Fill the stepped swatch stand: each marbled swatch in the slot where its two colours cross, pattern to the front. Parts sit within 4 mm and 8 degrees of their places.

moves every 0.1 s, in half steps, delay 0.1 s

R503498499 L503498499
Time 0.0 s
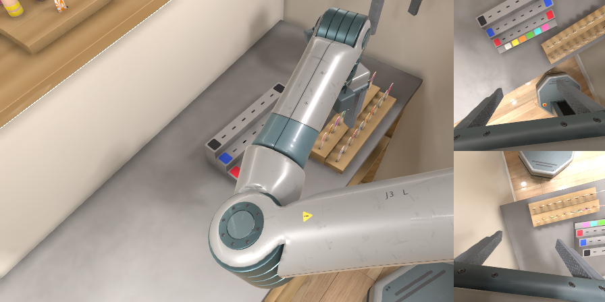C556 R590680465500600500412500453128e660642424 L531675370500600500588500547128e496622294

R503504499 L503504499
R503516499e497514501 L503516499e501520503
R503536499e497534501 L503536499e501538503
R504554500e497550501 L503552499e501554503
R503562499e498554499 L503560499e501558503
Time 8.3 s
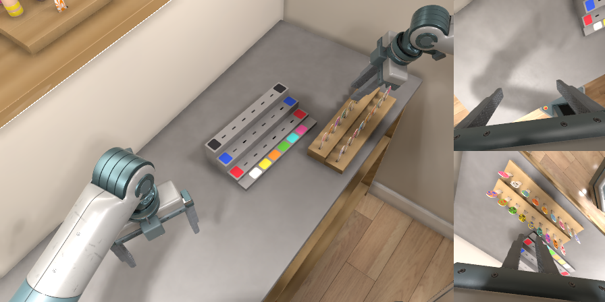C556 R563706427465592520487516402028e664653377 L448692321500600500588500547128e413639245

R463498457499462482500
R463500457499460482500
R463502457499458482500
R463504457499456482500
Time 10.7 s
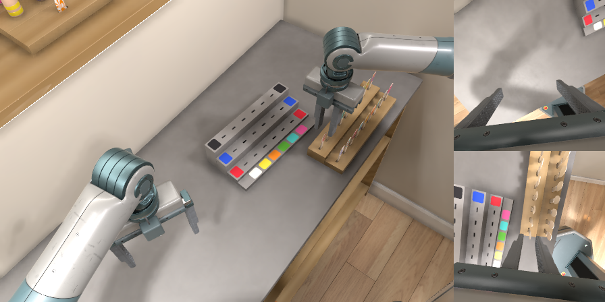C556 R542713404500600500577500437028e626651391 L448692321500600500588500547128e413639245

hold
hold
R502524501
R502546501
R502560501
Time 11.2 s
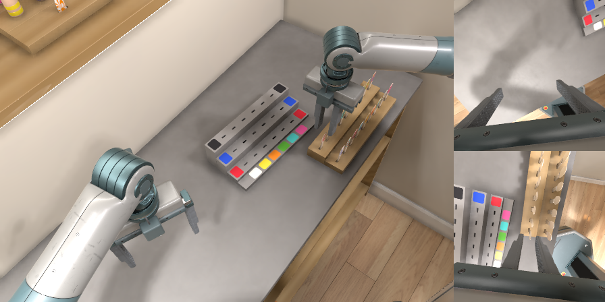C556 R542714404500600500577500437028e626651391 L448692321500600500588500547128e413639245

R500550500
R500530500
R501514498
hold
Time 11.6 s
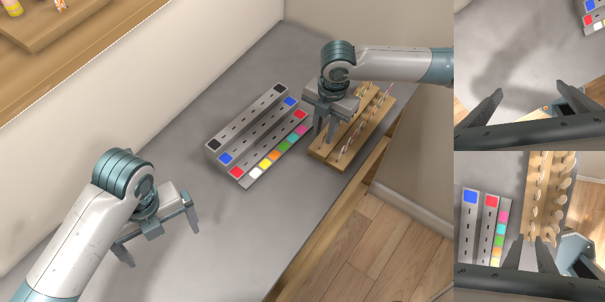C556 R542723405500600500577500437028e626655389 L448692321500600500588500547128e413639245

hold
hold
R503498499500500500472
hold
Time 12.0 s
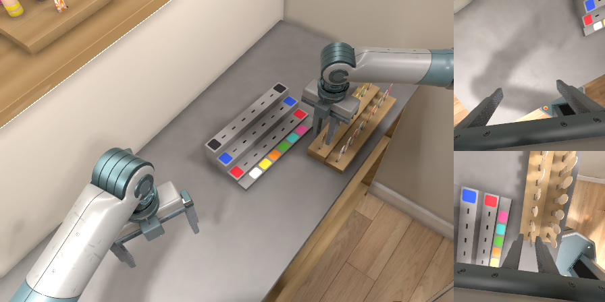C556 R542724404500600500577500437028e626655389 L448692321500600500588500547128e413639245

hold
hold
R503494499
R503478499
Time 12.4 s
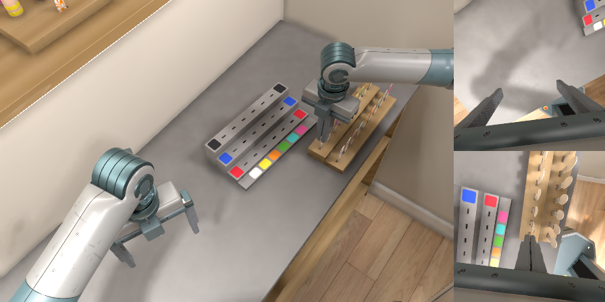C556 R542724405500600500577500437001e626655389 L448692321500600500588500547128e413639245

R501460498
R495448498
R484446497
R459454493501502498500
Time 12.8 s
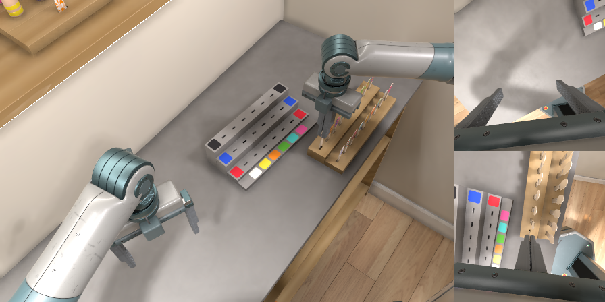C556 R541717404500600500577500437001e626653390 L448692321500600500588500547128e413639245

R431466487
R407480482502504496500
R391486479503506497500
R383492478506506496500
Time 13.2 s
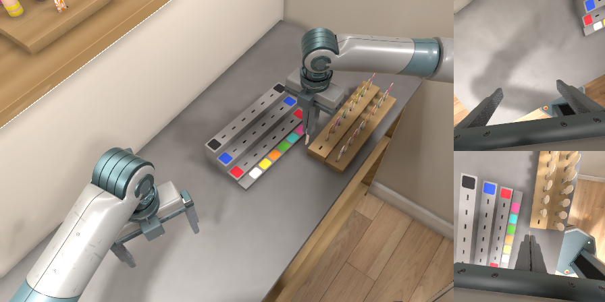C556 R529712402501600500576499435001e615651391 L448692321500600500588500547128e413639245

R381496477506508496500
R381500477506508496500
R385502478506508496500
R393506480505506498500
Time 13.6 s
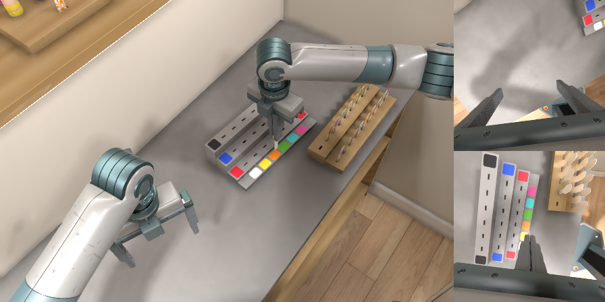C556 R507712399504600503573499432001e592650388 L448692321500600500588500547128e413639245

R403510480505506498500
R425516486
R448518489
R476512496
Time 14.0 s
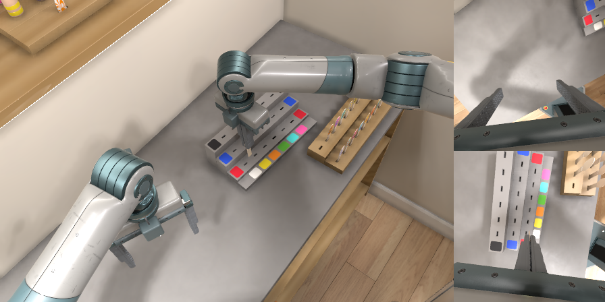C556 R491714396507600505571499429001e573648382 L448692321500600500588500547128e413639245

hold
R501498498502500501500
R503498499
hold
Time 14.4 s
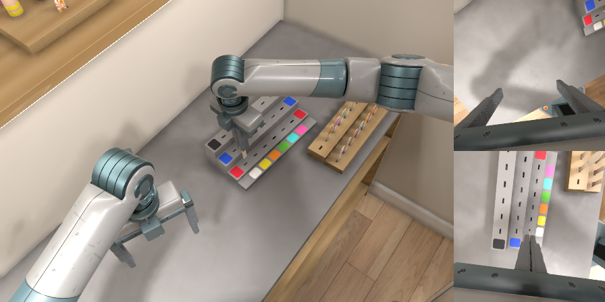C556 R489715395506600506571500429001e569648380 L448692321500600500588500547128e413639245

R503502499
R502516496
R502534496
R503542497
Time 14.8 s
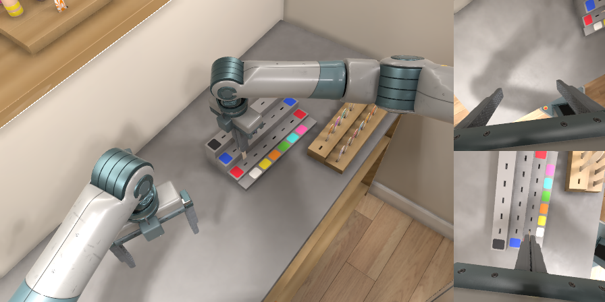C556 R488717395506600506571500429001e569648380 L448692321500600500588500547128e413639245

R503538499499500502500
R504530500496500505500
R505522502494500508500
R507524503491500509500
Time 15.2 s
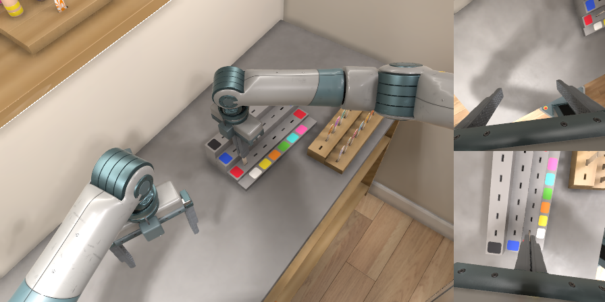C556 R488723395505600504571499429001e569651378 L448692321500600500588500547128e413639245

R507530503491500509500
R505532502
hold
R504532500499500502500
